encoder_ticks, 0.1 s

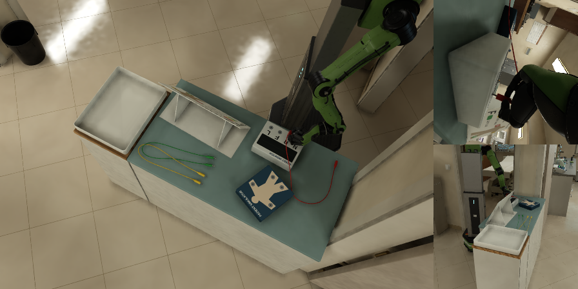R joints -49 30 85 -111 84, -188 -436 927, -95 17 -27, -20 -98 7, 1, tips 18 35 106, 19 57 108, 6 45 63, -10 43 57. Torso joints 901. Base. Camera -385 -1249 2526, -7 39 -92, 97 25 3
1487,2389,3016,784,2999,1,18,35,106,19,57,108,6,45,63,-10,43,57,901,0,0,2048

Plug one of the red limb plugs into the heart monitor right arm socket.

1493,2389,3009,786,2996,0,19,41,103,20,52,105,6,45,63,-10,43,56,901,0,0,2048
